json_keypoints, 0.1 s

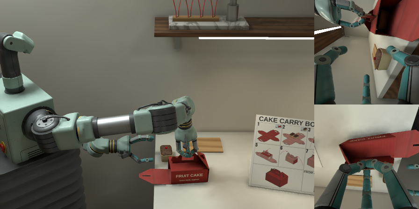R 590 -301 118, 14 -2 -99, -29 95 -6, 0, tips 0 -7 146, 6 0 145, -8 5 147. L 530 -122 91, 81 -58 -2, -36 -48 -80, 104, tips 0 61 146, 52 -30 147, -52 -30 147. Base. Camera -366 -1282 1102, 55 68 -48, 78 -63 0
{"right": {"points": [573.7, -298.2, 236.7, 593.4, -310.1, 118.5, 587.5, -291.0, 117.3], "thumb": [0.0, -7.4, 146.5], "index": [6.4, 0.4, 144.6], "middle": [-8.2, 5.3, 147.1]}, "left": {"points": [432.4, -52.0, 93.0, 507.2, -151.8, 41.0, 552.5, -92.2, 140.0], "thumb": [0.0, 60.9, 146.3], "index": [51.6, -29.6, 146.6], "middle": [-51.7, -30.0, 146.9]}, "base": [0.0, 0.0, 0.000]}

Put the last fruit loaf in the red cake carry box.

{"right": {"points": [573.7, -297.9, 236.7, 595.1, -315.4, 118.8, 585.7, -285.0, 116.9], "thumb": [0.0, 9.0, 137.0], "index": [-13.1, -7.8, 131.0], "middle": [14.2, -9.2, 130.3]}, "left": {"points": [457.6, -38.5, 78.6, 522.3, -148.7, 33.4, 586.7, -68.8, 106.5], "thumb": [0.0, 61.3, 146.2], "index": [52.7, -30.3, 146.4], "middle": [-52.6, -30.9, 146.4]}}
